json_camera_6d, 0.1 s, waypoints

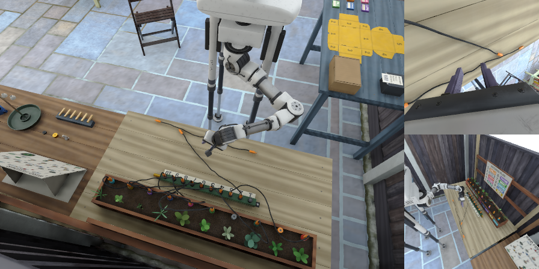R 31 48 1172, -34 21 92, -86 -47 -21, 41. Base. Camera 1151, -2 -50 -86
{"arm": {"position": [0.031, 0.048, 1.172], "rotation": [-0.391, 0.857, -0.335, -0.857, -0.472, -0.208], "gripper": 0.041}, "base": [0.000, 0.000, 0.000]}

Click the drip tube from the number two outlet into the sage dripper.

{"arm": {"position": [-0.014, 0.018, 1.192], "rotation": [-0.248, 0.954, -0.170, -0.912, -0.289, -0.290], "gripper": 0.041}, "base": [0.001, 0.000, -0.001]}
